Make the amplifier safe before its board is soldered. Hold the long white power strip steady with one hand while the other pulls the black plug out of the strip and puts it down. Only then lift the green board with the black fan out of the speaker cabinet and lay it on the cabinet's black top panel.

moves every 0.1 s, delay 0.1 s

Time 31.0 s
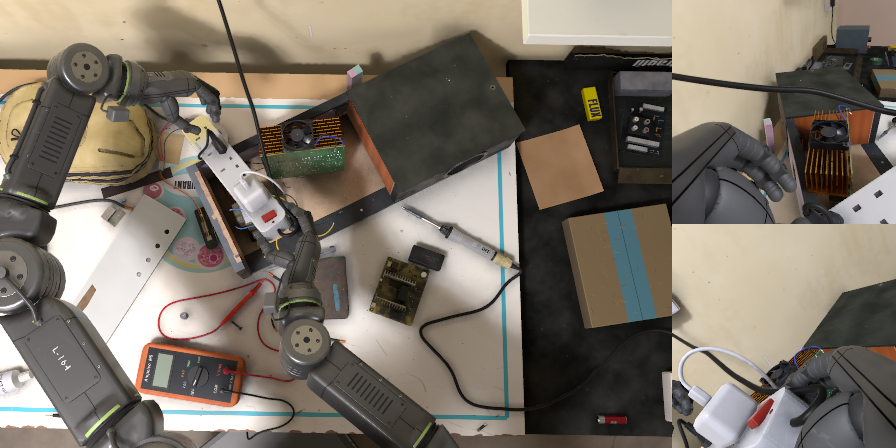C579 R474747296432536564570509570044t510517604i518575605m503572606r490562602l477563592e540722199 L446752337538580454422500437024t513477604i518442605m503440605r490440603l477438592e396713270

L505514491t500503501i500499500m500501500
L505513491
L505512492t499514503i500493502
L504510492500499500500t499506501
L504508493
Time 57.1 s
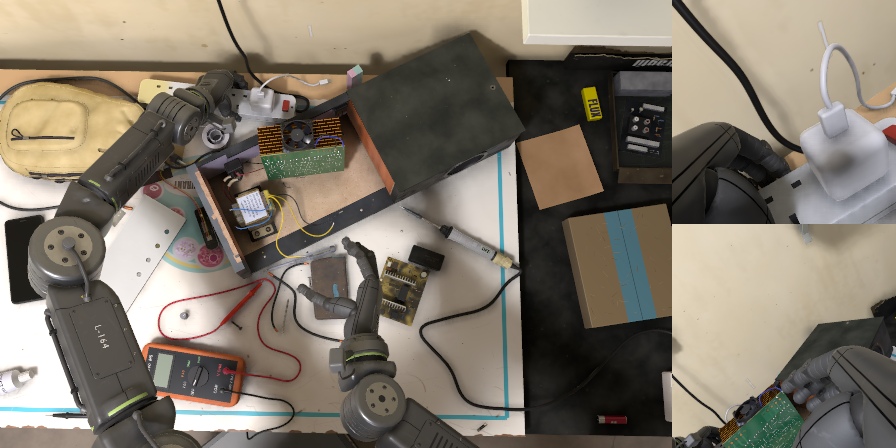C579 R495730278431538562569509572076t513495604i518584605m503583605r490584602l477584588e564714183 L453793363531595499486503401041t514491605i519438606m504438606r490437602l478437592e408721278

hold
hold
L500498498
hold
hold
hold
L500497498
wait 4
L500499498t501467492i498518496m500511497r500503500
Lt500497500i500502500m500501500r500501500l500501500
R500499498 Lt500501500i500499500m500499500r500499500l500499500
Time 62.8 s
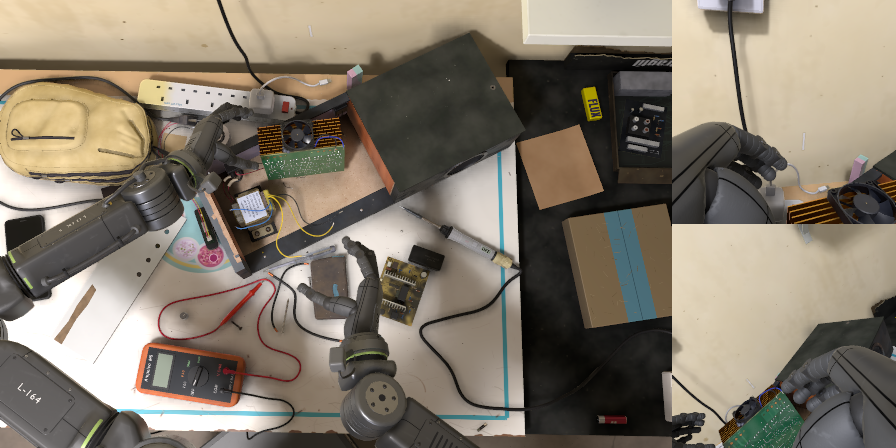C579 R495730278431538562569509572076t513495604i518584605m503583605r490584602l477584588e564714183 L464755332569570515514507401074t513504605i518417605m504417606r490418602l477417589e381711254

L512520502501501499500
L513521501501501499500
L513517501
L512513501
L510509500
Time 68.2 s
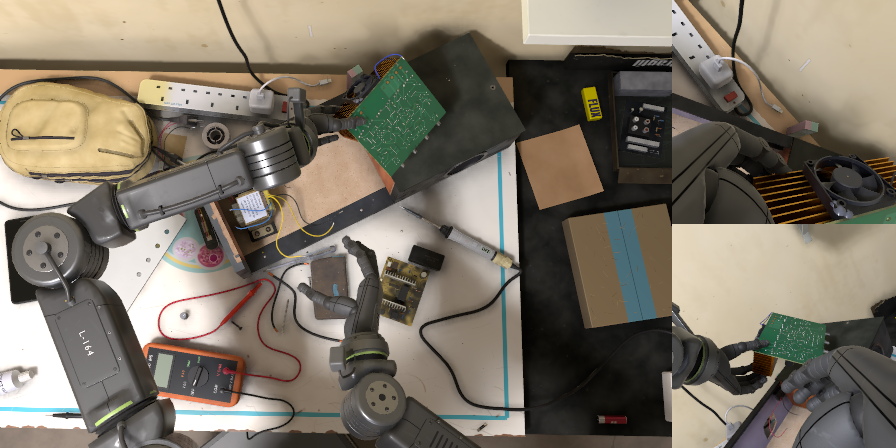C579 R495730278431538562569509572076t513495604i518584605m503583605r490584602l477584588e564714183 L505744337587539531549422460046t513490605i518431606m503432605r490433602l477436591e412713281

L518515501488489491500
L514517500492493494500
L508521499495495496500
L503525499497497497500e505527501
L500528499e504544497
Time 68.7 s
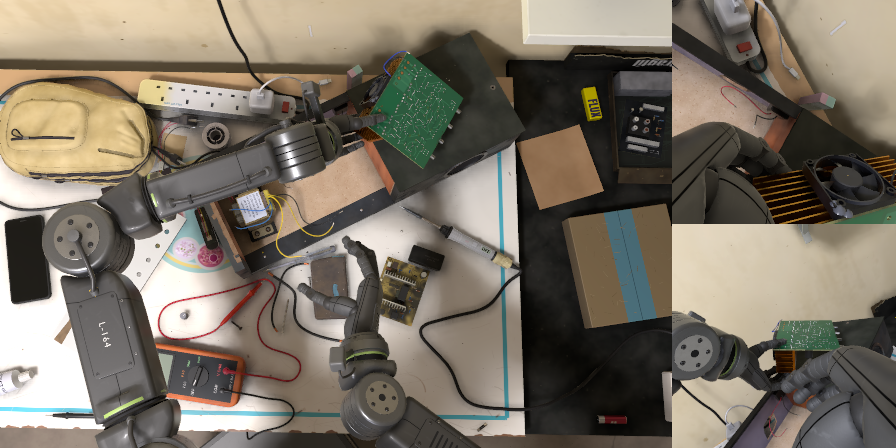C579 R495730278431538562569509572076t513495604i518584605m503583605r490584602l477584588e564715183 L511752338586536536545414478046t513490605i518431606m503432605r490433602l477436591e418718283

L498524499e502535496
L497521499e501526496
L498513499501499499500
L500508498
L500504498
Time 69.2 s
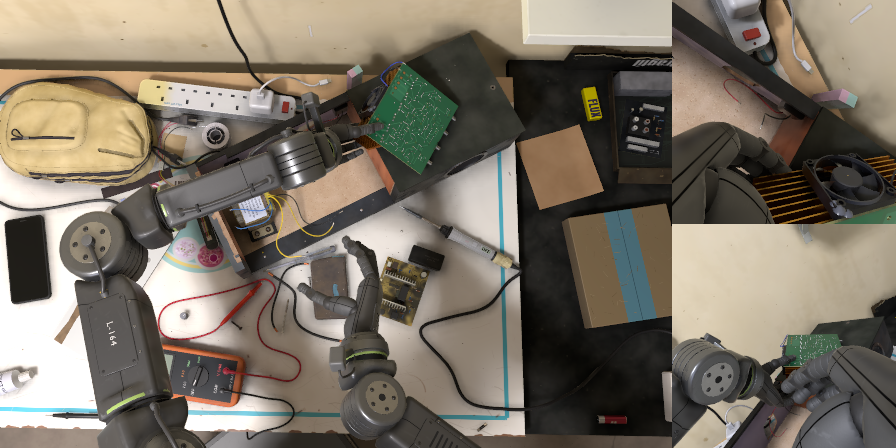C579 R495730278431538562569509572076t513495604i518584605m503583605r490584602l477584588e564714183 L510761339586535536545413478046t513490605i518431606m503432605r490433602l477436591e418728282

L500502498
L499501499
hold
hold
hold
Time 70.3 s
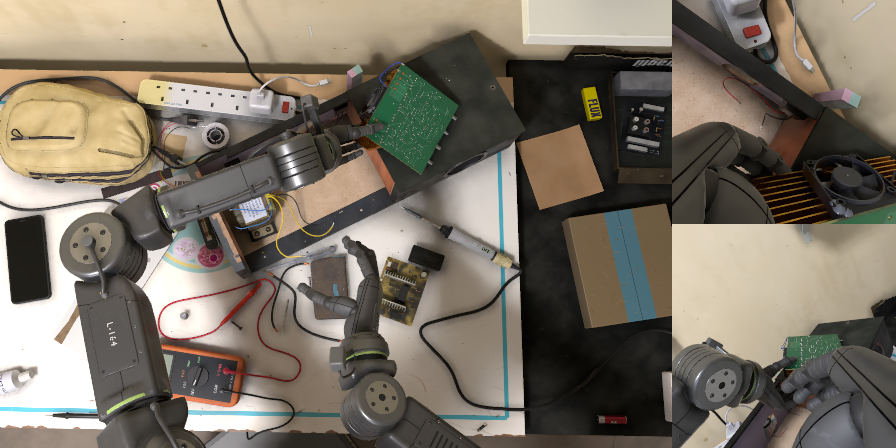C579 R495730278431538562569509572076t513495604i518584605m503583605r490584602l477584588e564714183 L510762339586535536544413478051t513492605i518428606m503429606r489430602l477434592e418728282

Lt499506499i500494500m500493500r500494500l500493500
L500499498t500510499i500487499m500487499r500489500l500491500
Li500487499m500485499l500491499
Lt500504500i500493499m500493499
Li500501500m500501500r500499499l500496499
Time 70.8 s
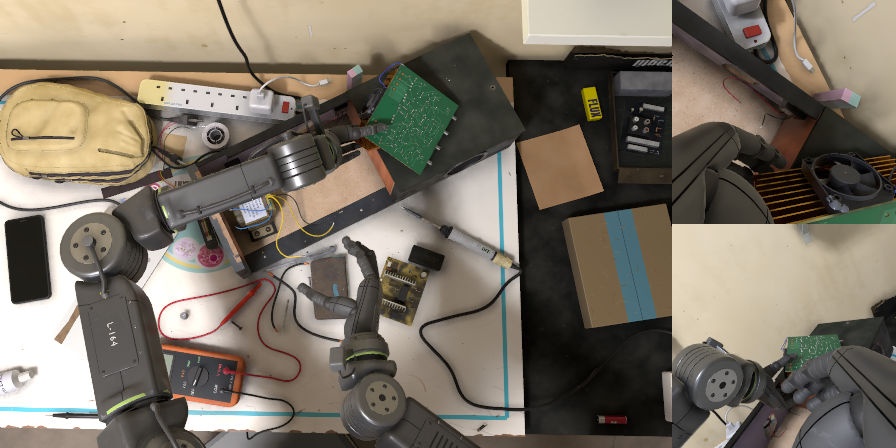C579 R495730278431538562569509572076t513495604i518584605m503583605r490584602l477584588e564714183 L510762339586535537544413478075t513502604i518414605m503414605r489419603l477424591e418729282

Lt500499500i500505500m500506500r500502500
Li500505500m500506500r500502500
Li500504500
L499498498t500499500
L497498497
L494499496e496503498
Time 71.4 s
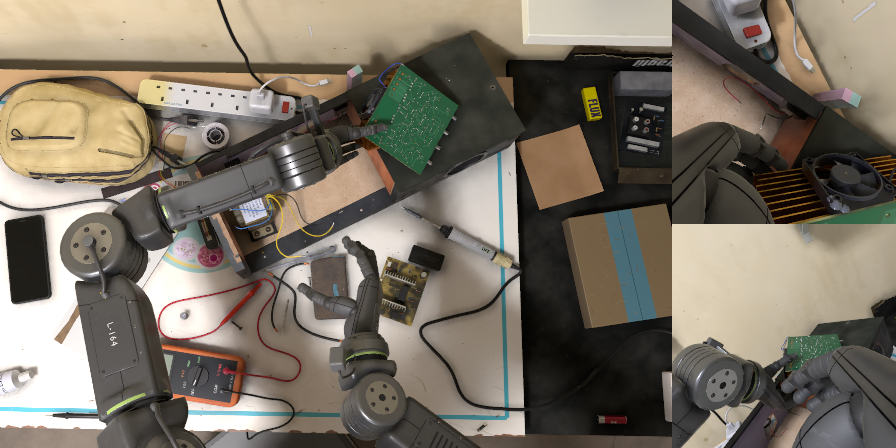C579 R495730278431538562569509572076t513495604i518584605m503583605r490584602l477584588e564714183 L510762338586535537544413478067t513500604i518421605m503421605r489421602l477420590e418728282

L488499493e491506495
L484498491e486506493
L481495489e483502492
L482490490e484498493
L488484492e490496496
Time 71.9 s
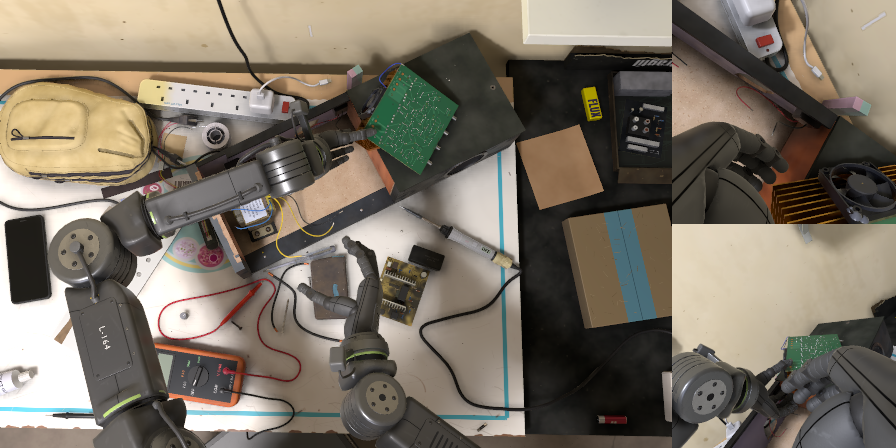C579 R495730278431538562569509572076t513495604i518584605m503583605r490584602l477584588e564714183 L505762336586535537544413478066t513500604i518421605m503421605r489421602l477420590e411729279

L496480497
L505482501
L512486505
L516493507
L519496508
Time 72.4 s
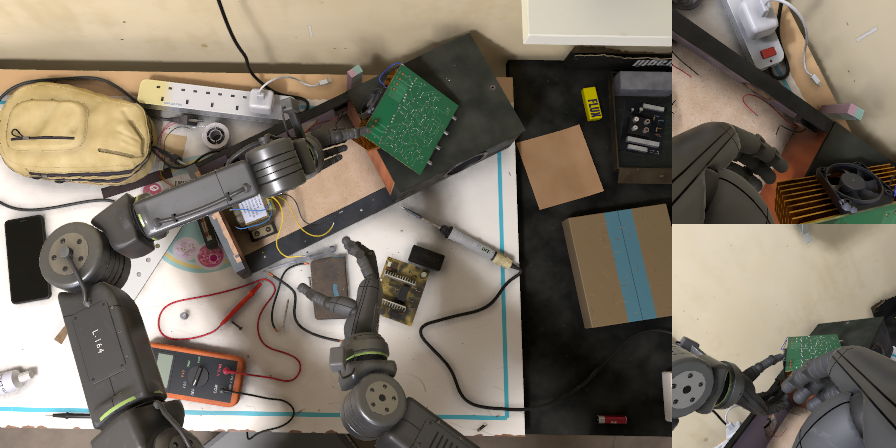C579 R495730278431538562569509572076t513495604i518584605m503583605r490584602l477584588e564715183 L505755336586535536544413478066t513500604i518421605m503421605r489421602l477420590e414731279

L520498508
L521499509
L521499509
L519499508
L514499505
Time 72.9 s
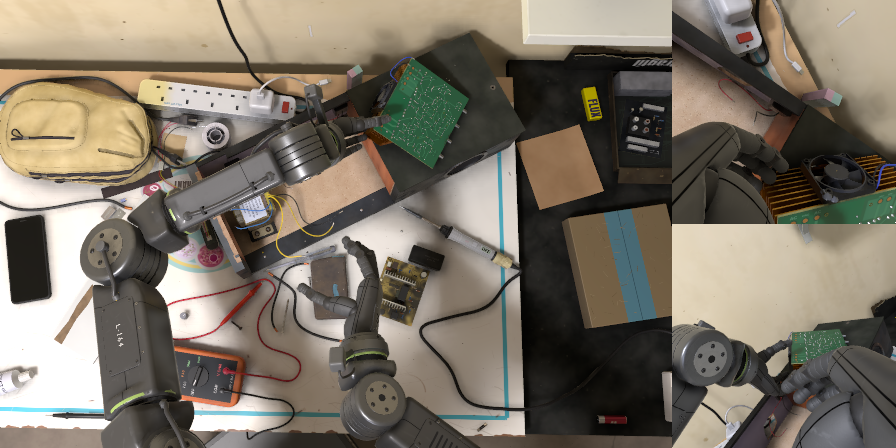C579 R495730278431538562569509572076t513495604i518584605m503583605r490584602l477584588e564714183 L514755340586535536545413478066t513500604i518421605m503421605r489421602l477420590e426738282

L509499503m500500501
L505499501
L502499500
Lr501501499
hold
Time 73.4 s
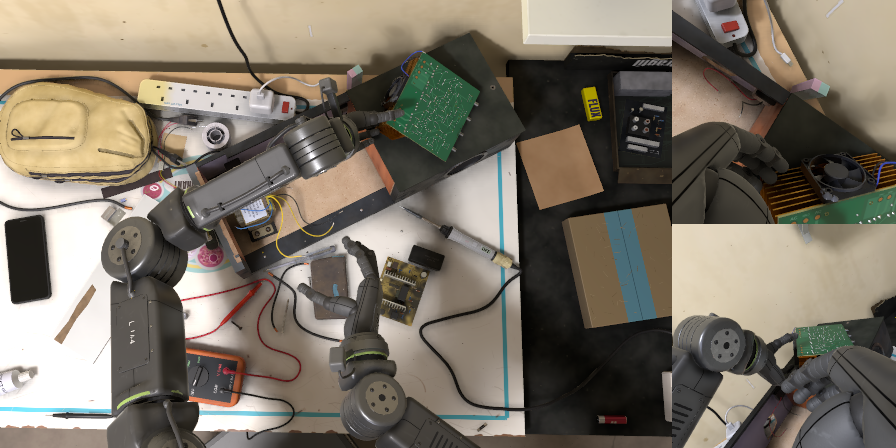C579 R495730278431538562569509572076t513495604i518584605m503583605r490584602l477584588e564714183 L517755342586535536545413478066t513500604i518421605m504421606r490421602l477420590e429739282

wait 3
L500499499r500500501
hold
Lm500499499
Lm500500499
Lr500499500
hold
hold
L497499497
L492498495
L483495491
L475491487
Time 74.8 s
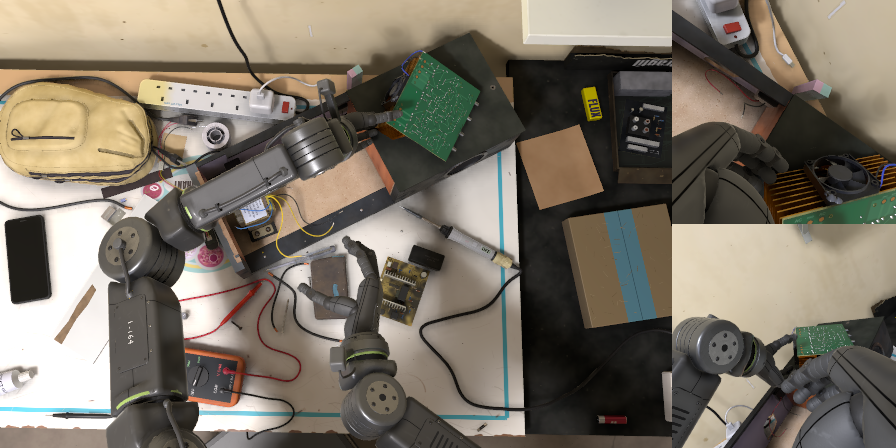C579 R495730278431538562569509572076t513495604i518584605m503583605r490584602l477584588e564715183 L515754341586535537544413478066t513500604i518421605m504422605r490421602l477420590e426738282

L468484483
L465476481
L465467481
L466462481
L472465484
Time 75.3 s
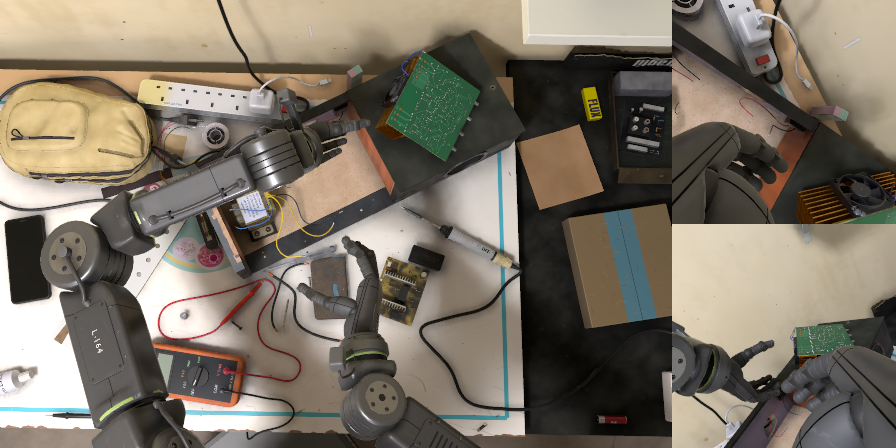C579 R495730278431538562569509572076t513495604i518584605m503583605r490584602l477584588e564715183 L502746334586535537544413478066t513500604i518421605m504422605r490421602l477420590e412728279

L479473488
L487483492
hold
hold
hold
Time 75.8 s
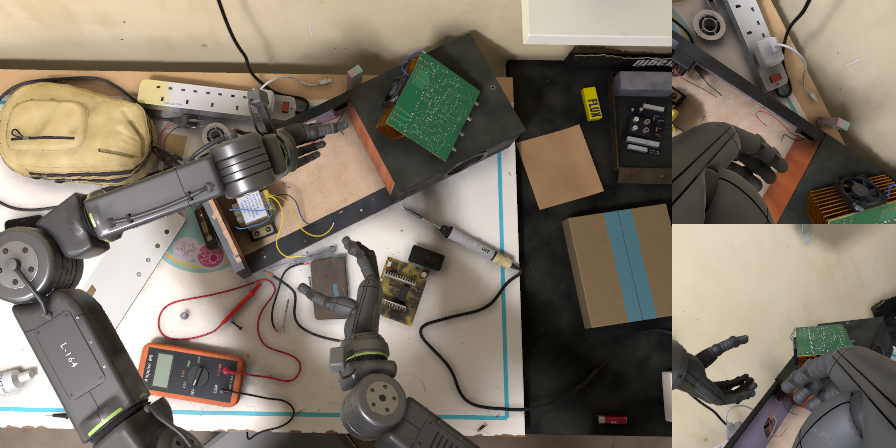C579 R495730278431538562569509572076t513495604i518584605m503583605r490584602l477584588e564715183 L495737331586535537544413478066t513500604i518421605m504422605r490421602l477420590e402710275

hold
hold
hold
hold
hold
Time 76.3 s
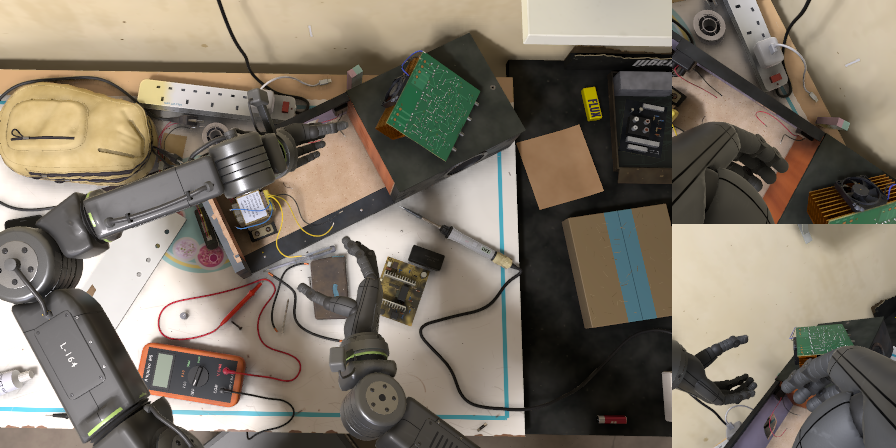C579 R495730278431538562569509572076t513495604i518584605m503583605r490584602l477584588e564715183 L495737331586535537544413478066t513500604i518421605m504422605r490421602l477420590e402710275

hold
hold
hold
hold
hold
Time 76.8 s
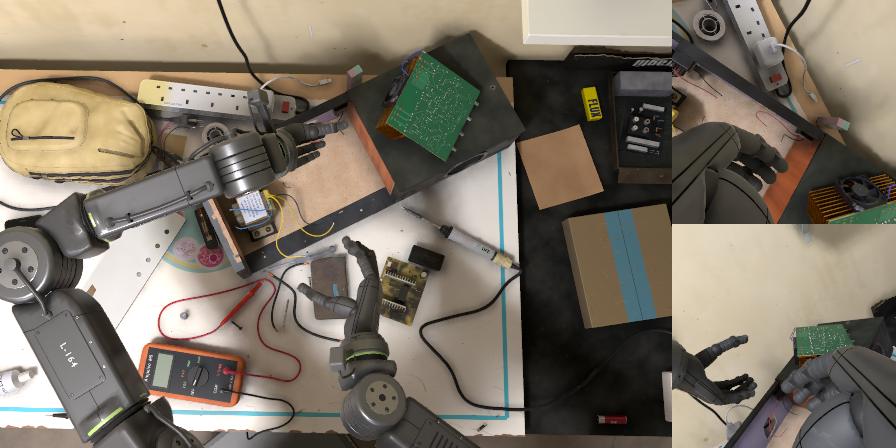C579 R495730278431538562569509572076t513495604i518584605m503583605r490584602l477584588e564715183 L495737331586535537544413478066t513500604i518421605m504422605r490421602l477420590e402710275

done
